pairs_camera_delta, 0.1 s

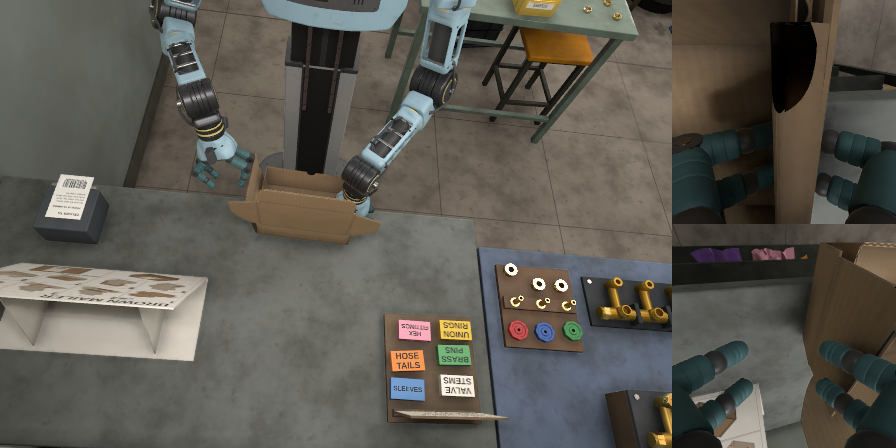R -251 -100 1083, 12 71 70, 99 -5 -12, 54, tips 19 -35 118, 19 35 118, -19 35 118, -19 -35 118. L 29 -9 1212, -12 45 88, 99 13 6, 5, tips 19 13 109, 19 -8 108, -19 -8 108, -19 13 108. Base. Camera 1062, 12 -45 -89

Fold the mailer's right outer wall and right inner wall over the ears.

R: position x=+43 y=+5 z=+1 rotation rx=-0.1 ry=-1.0 rz=+0.8 grip=+1 index index_x=+0 index_y=+1 index_z=+0 middle middle_x=+0 middle_y=+0 middle_z=+0 ring ring_x=+0 ring_y=+0 ring_z=-1 | L: position x=+0 y=+1 z=+4 rotation rx=+0.2 ry=+0.1 rz=+0.0 grip=-5 thumb thumb_x=+0 thumb_y=-4 thumb_z=-3 index index_x=+0 index_y=+6 index_z=-5 middle middle_x=+0 middle_y=+6 middle_z=-5 ring ring_x=+0 ring_y=-6 ring_z=-5 | base forward=+0 left=+0 turn_left=+0.0
